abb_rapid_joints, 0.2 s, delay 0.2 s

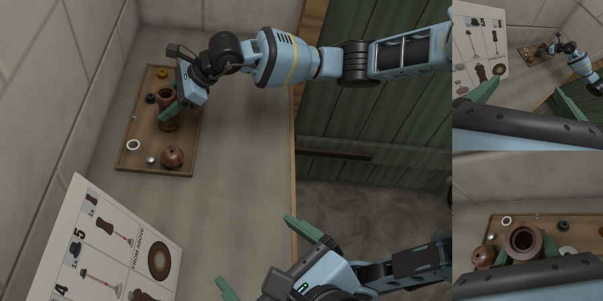R joints 46 34 -18 86 -140 58 -3, 636 -343 72, 67 18 -72, 26 -97 0, 46. L joints 47 27 -22 141 -127 86 23, 413 81 280, 47 -68 -56, -68 -68 25, 110. Torso joints 451. Base. Camera 462 279 766, 2 -60 -80, -99 -9 5
T_ROB_R: MoveAbsJ [46.3,33.7,-17.5,86.0,-139.5,57.7,-2.9], vmax, fine, tool0;
T_ROB_R: g_MoveTo 46.2;
T_ROB_L: MoveAbsJ [46.6,27.4,-21.8,141.3,-127.1,85.8,23.4], vmax, fine, tool0;
T_ROB_L: g_MoveTo 110.0;
Set_torso [450.9];
Set_base [0.0,0.0,0.0];

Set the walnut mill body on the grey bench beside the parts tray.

T_ROB_R: MoveAbsJ [46.6,34.4,-17.3,88.2,-139.4,59.7,-1.7], vmax, fine, tool0;
T_ROB_R: g_MoveTo 30.0;
